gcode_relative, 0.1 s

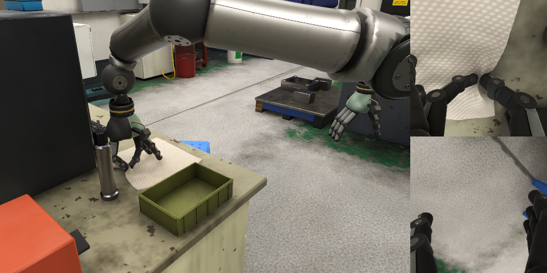R 485 12 707, 0 0 -100, 0 100 0, 126, tips 0 -75 145, 23 74 147, 0 74 147, -23 74 147. L 311 736 720, 0 1 -100, -66 75 1, 0, tips 0 10 144, 23 -86 141, 0 -7 145, -23 -86 142. Camera -414 580 1145, 90 -6 -43, -7 -100 0

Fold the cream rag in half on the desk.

T1 G91 G1 X0.0 Y0.1 Z0.0
T2 G91 G1 X4.9 Y-5.9 Z10.6
T2 M100 (middle) 0.0 -1.1 0.6
T2 M100 (ring) 0.0 0.9 0.5
